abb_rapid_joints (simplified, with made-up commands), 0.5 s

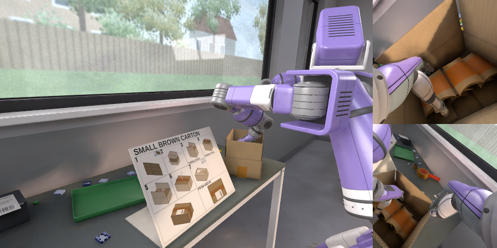R joints 134 43 -107 94 110 -46 -7, 559 -87 251, -7 5 -100, 60 80 0, 0, tips 15 39 125, 21 51 126, 4 53 125, -12 53 122. L joints 118 13 -116 108 60 -87 140, 449 14 71, -10 -8 -99, -78 -62 13, 96, tips 15 12 123, 21 -106 124, 4 -106 125, -12 -107 121. Torso joints 407. Base. Camera -263 809 477, 83 -51 -22, -52 -85 2
T_ROB_R: MoveAbsJ [133.5,43.1,-107.5,94.1,109.9,-46.0,-6.9], v10, fine, tool0;
T_ROB_R: g_MoveTo 0.0;
T_ROB_R: Set_thumb [15.4,38.6,124.6];
T_ROB_R: Set_index [21.2,50.9,125.7];
T_ROB_R: Set_middle [4.2,52.8,125.3];
T_ROB_R: Set_ring [-12.1,52.7,121.9];
T_ROB_L: MoveAbsJ [117.7,13.1,-116.3,107.7,60.5,-87.1,140.1], v10, fine, tool0;
T_ROB_L: g_MoveTo 96.0;
T_ROB_L: Set_thumb [15.2,12.2,122.9];
T_ROB_L: Set_index [20.7,-105.6,124.3];
T_ROB_L: Set_middle [3.7,-106.1,125.0];
T_ROB_L: Set_ring [-12.3,-107.2,121.4];
Set_torso [406.7];
Set_base [0.0,0.0,0.0];

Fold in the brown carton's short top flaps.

T_ROB_R: MoveAbsJ [133.6,43.1,-107.5,94.2,109.8,-46.0,-6.8], v10, fine, tool0;
T_ROB_R: Set_thumb [15.7,46.8,122.7];
T_ROB_R: Set_index [20.3,46.9,124.4];
T_ROB_R: Set_middle [4.2,48.8,124.3];
T_ROB_R: Set_ring [-12.0,51.2,121.9];
T_ROB_L: MoveAbsJ [120.8,14.5,-113.3,110.3,63.8,-89.7,138.8], v80, fine, tool0;
T_ROB_L: Set_thumb [15.3,12.5,122.8];
T_ROB_L: Set_index [21.2,-105.9,124.2];
T_ROB_L: Set_middle [3.7,-106.7,124.7];
T_ROB_L: Set_ring [-12.7,-107.9,121.2];
Set_base [0.1,0.2,0.0];
